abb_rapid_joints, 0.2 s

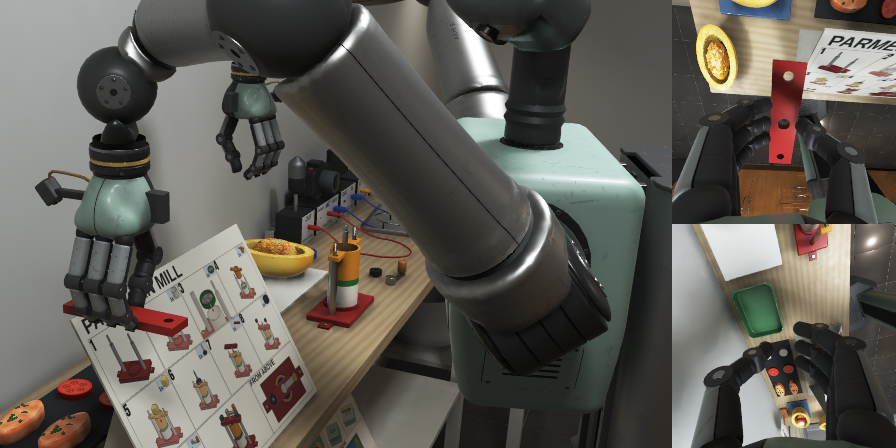R joints -11 137 5 97 -71 44 -42, 458 -492 323, 0 0 -100, -90 44 0, 24, tips 0 -22 144, 23 20 146, 0 20 146, -23 19 146. L joints 142 24 -119 107 -71 43 -118, 480 126 319, 0 -1 -100, -28 -96 1, 27, tips 0 22 144, 23 -22 146, 0 -22 146, -23 -22 146. Torso joints 753. Base. Camera 205 980 697, 6 -95 -30, -100 -8 5
T_ROB_R: MoveAbsJ [-11.5,137.1,5.1,97.2,-70.9,44.1,-41.5], vmax, fine, tool0;
T_ROB_R: g_MoveTo 23.7;
T_ROB_R: Set_thumb [0.0,-21.5,144.5];
T_ROB_R: Set_index [23.0,19.5,146.1];
T_ROB_R: Set_middle [0.0,19.9,146.4];
T_ROB_R: Set_ring [-23.0,19.3,146.5];
T_ROB_L: MoveAbsJ [142.0,24.0,-119.5,107.3,-70.9,42.7,-118.4], vmax, fine, tool0;
T_ROB_L: g_MoveTo 27.0;
T_ROB_L: Set_thumb [0.0,22.5,143.6];
T_ROB_L: Set_index [23.0,-21.9,145.9];
T_ROB_L: Set_middle [0.0,-22.2,145.7];
T_ROB_L: Set_ring [-23.0,-22.5,145.7];
Set_torso [753.1];
Set_base [0.0,0.0,0.0];

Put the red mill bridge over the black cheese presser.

T_ROB_R: MoveAbsJ [-11.3,136.8,4.6,96.9,-70.9,44.0,-42.2], vmax, fine, tool0;
T_ROB_R: g_MoveTo 23.8;
T_ROB_R: Set_thumb [0.0,-21.4,144.4];
T_ROB_R: Set_index [23.0,18.8,146.1];
T_ROB_R: Set_middle [0.0,19.8,146.9];
T_ROB_R: Set_ring [-23.0,18.8,146.5];
T_ROB_L: MoveAbsJ [142.0,23.3,-119.2,107.1,-71.0,42.9,-117.9], vmax, fine, tool0;
T_ROB_L: g_MoveTo 12.1;
T_ROB_L: Set_thumb [0.0,9.7,139.2];
T_ROB_L: Set_index [23.0,-13.7,143.8];
T_ROB_L: Set_middle [0.0,-15.0,144.1];
T_ROB_L: Set_ring [-23.0,-15.1,143.8];
Set_base [-5.4,-35.9,-1.6];
